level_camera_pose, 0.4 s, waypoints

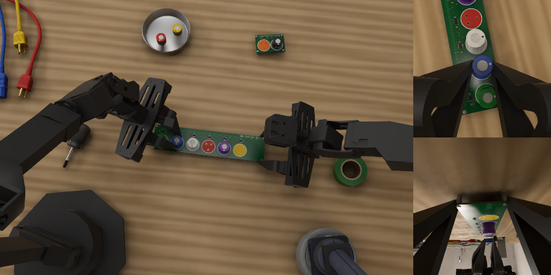R 110 831 180, -64 77 9, -13 1 -99, 49. L -64 811 196, 48 86 -18, -36 0 -93, 19. Camera 849, 0 97 24, 100 0 0
R528708295436577509487501401049 L484703299548586482464500407019

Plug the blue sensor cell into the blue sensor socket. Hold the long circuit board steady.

R528708295436576509487501401039 L484703299548586482464501407009
